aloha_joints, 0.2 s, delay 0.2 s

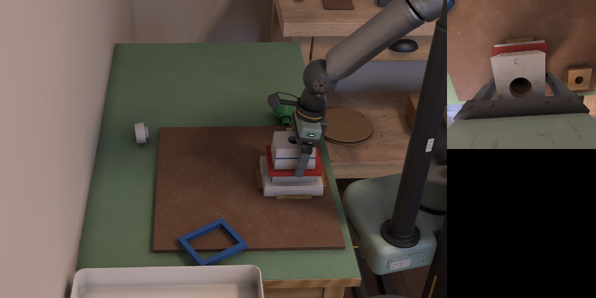R joints -70 -1 1 137 2 35 -8, 150 327 905, 4 15 -99, 98 -22 0, 103. Torso joints 426. Base. Camera -1019 840 1904, 76 -22 -61, -26 -96 2
[-1.216, -0.015, 0.020, 2.384, 0.026, 0.617, -0.132, 0.94, 0.426, 0.000, 0.000, 0.000]

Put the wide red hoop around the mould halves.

[-1.210, 0.027, 0.021, 2.402, 0.040, 0.563, -0.148, 0.85, 0.425, 0.000, 0.000, 0.000]
